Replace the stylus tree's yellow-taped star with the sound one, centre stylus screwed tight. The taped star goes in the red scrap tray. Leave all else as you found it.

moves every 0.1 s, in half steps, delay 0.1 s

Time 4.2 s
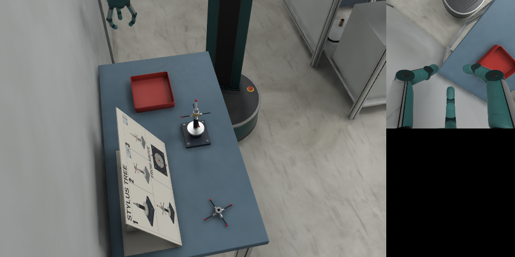C554 R426758582500600498535499406057t500463653i532518652m468518652e487715601

R499492506504496500500
hold
hold
hold
hold
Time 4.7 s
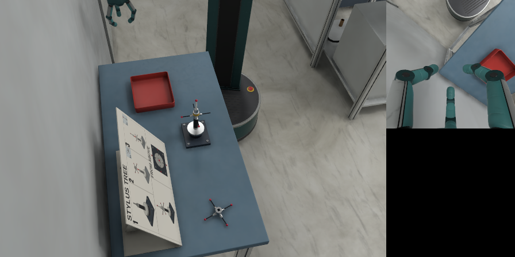C554 R426757583500600500536500407057t500463653i532518652m468518652e487715601

hold
B500500505
B500500512
B500500522
B500500530
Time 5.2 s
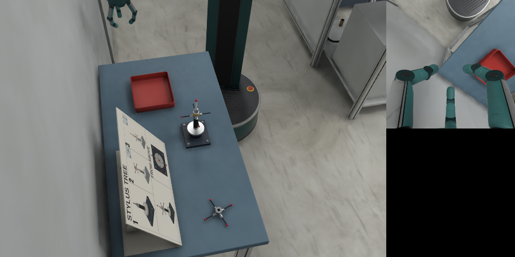C554 R428757579500600500539500408057t500463653i532518652m468518652e489715599

B500500539
B500500546
R502498498 B500500553
B500500560
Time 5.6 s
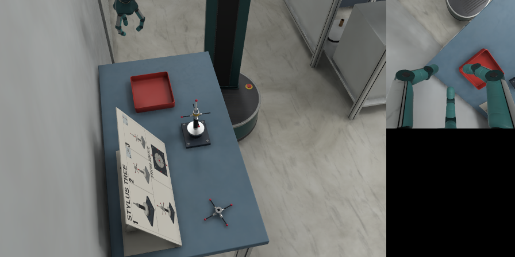C554 R438757566500600500549500413057t500463653i532518652m468518652e495715593

R502500500 B500500566
B500500571
R502500500 B500500575
B500500579
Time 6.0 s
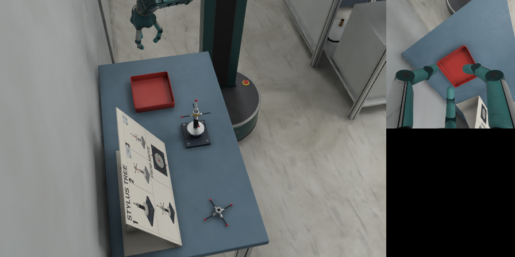C554 R461757544500600500567500426057t500463653i532518652m468518652e512715582

B500500582
B500500584
R502500500500498500500 B500500586
B500500586
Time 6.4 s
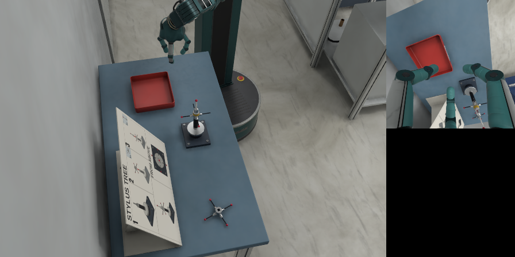C554 R492757525500600500583500445057t500463653i532518652m468518652e532715575

B500500586
B500500584
B500500581
B500500578
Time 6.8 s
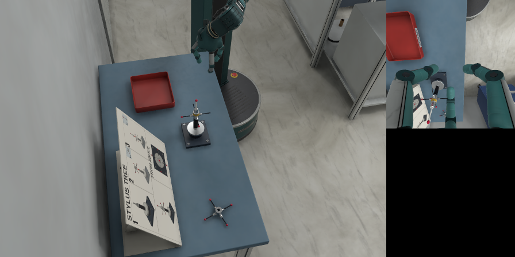C554 R527757515500600500595500467057t500463653i532518652m468518652e553715573

B500500574
B500500570
B500500564
R498500500 B500500558
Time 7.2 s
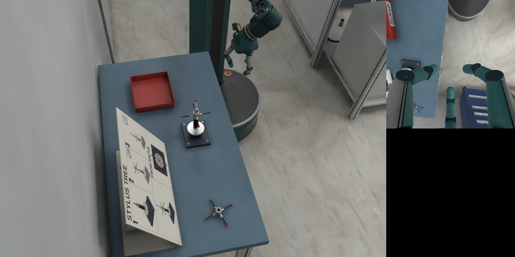C554 R556757513500600500599500488057t500463653i532518652m468518652e570715575

B500500551
B500500544
R498498500 B500500536
B500500528
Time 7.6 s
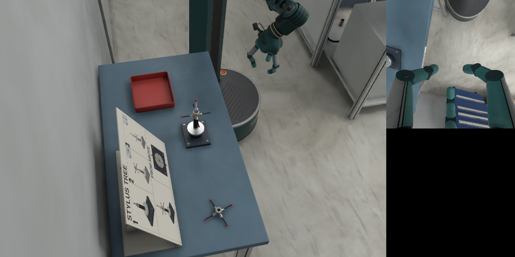C554 R575757516500600500600500501057t500463653i532518652m468518652e581715579

R498500500500502500500 B500500520
B500500511
R498500500 B501500501
B506500492
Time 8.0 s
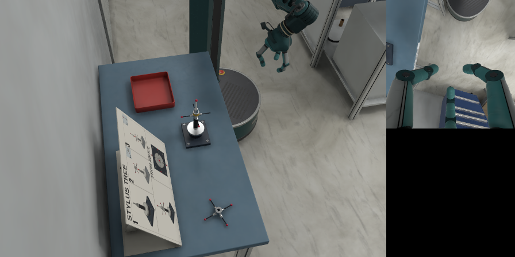C554 R581757517500600500600500504057t500463653i532518652m468518652e584715580

R498500498 B513500482
B520500472
R504502496 B527499463
B534499454
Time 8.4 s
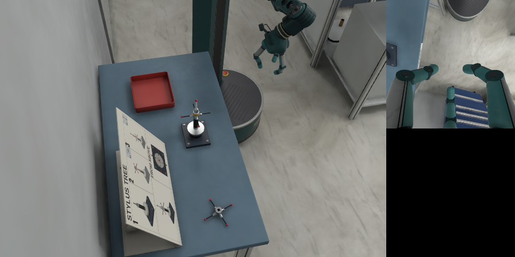C554 R576757511500600500600500497057t500463653i532518652m468518652e585715574

B540498447
B545497439
R498500498 B549497433
B554496429
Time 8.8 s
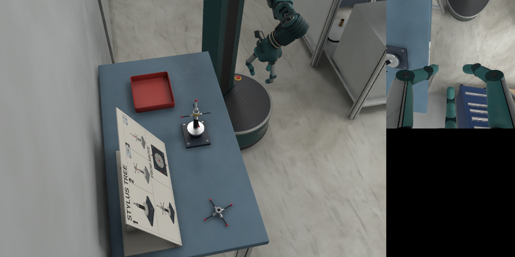C554 R568757501500600500598500482057t500463653i532518652m468518652e585715564

R500502498 B557496424
B560496420
B561495419
B562495417
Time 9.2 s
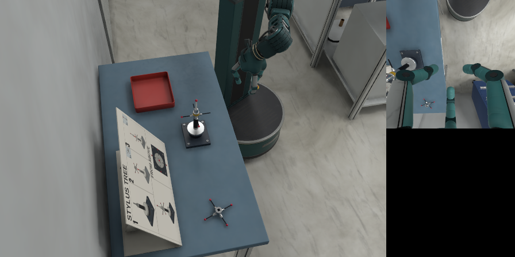C554 R550757486500600500590500457057t500463653i532518652m468518652e582715540

B563495417
B562495419
R498500500 B560495420
B557495424
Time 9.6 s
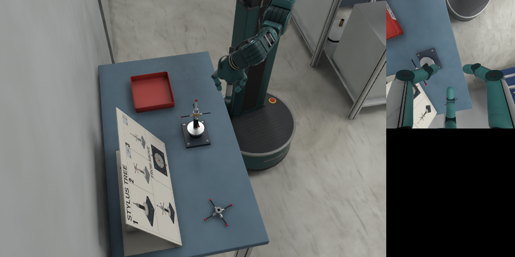C554 R530757477500600500577500437057t500463653i532518652m468518652e575715522

B554496429
B550496436
B545497442
R500500502 B539497449
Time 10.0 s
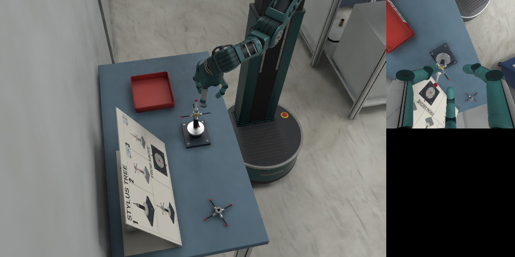C554 R512757473500600501563500423057t500463653i532518652m468518652e565715508

B533498457
R500498502 B527498465
B520499475
R502498502 B512499484
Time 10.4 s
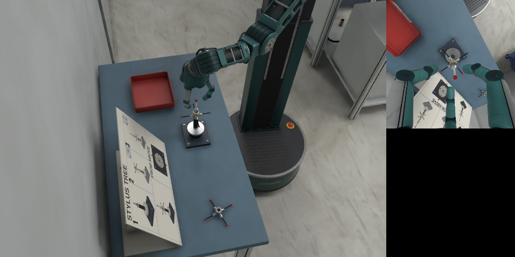C554 R502758472500600501554500416057t500463653i532518652m468518652e559715501

B505499493
hold
hold
hold
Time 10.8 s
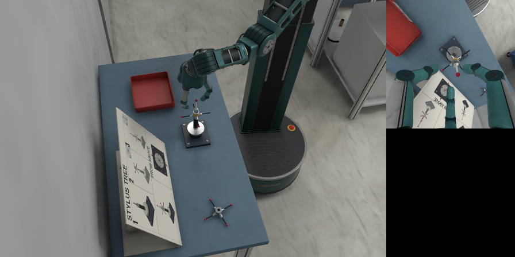C554 R502757472500600500554500416057t500463653i532518652m468518652e559715500

R500500498
hold
hold
hold
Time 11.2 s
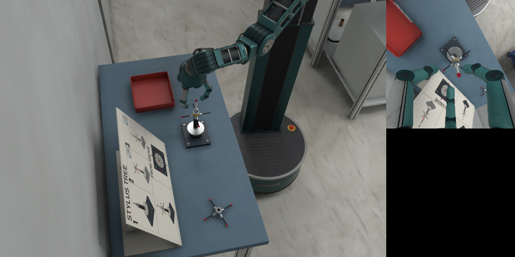C554 R502757472500600500553500415057t500463653i532518652m468518652e558715501

hold
R508496495500498500500t500498500i502501500m498501500 B500500500
R515496490500494500500
R519502486500492500500
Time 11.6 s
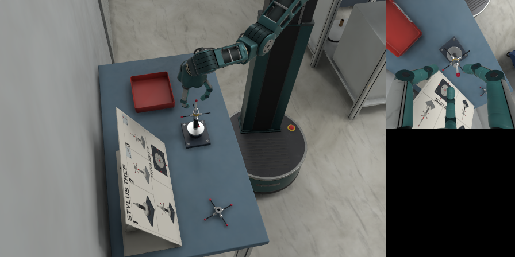C554 R503757471500600500554500416059t500462653i533519652m467519652e558715500

R519510486500492500500
R511524491
R506534497
R500530502
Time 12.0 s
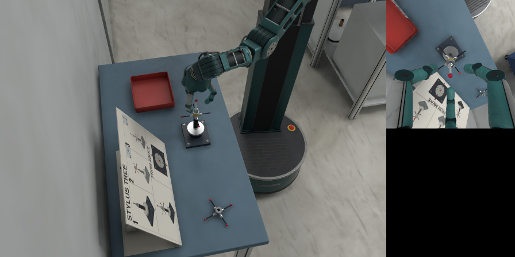C554 R506761469500600500558500418061t500461653i534519652m466519652e561718500

R500518500
R500508500
R500504500
hold
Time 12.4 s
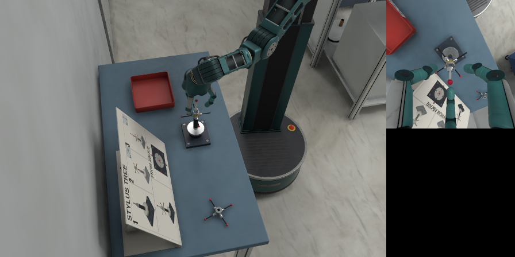C554 R506764469500600500558500418061t500461653i534519652m466519652e562718501

hold
R500504502500504500500t500503500i498499500m502499500
R500510504500508500500t500509500i493496500m507496500
R501512506500510500500t500512500i490494500m510494500
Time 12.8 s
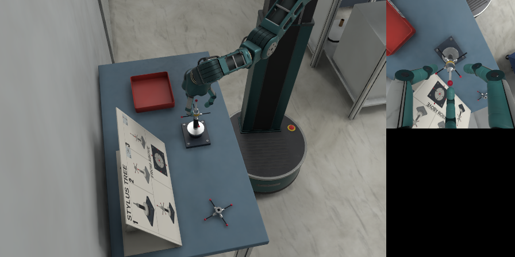C554 R506765470500600500556500417056t500465653i532518652m468518652e562718501

R503512506500512500500t500510500i490494500m510494500
R502512504500512500500i496498500m504498500
R502510502500512500500i497498500m503498500
R500508500500512500500t500508497i491495497m509495497
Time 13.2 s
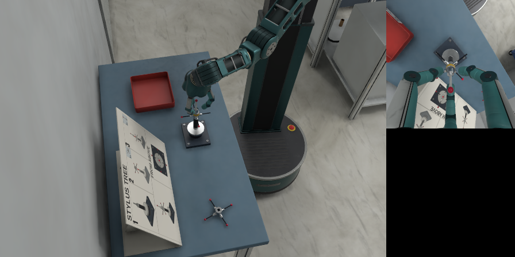C554 R506767470500600500548500412037t500474653i524514652m477514652e561718501

R500510500500512500500t500501500i499499500m501499500
R500510500500510500500t500505498i494496497m506496497
R500508500500510500500t500496502i503502502m497502502
R500506500500510500500t500497501
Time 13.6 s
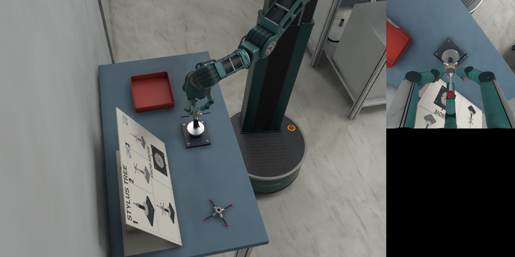C554 R506770470500600500541500409026t500478651i518511650m482511650e560716500

R500506500500510500500
R500506500500508500500
R500504500500508500500
R500504500500506500500
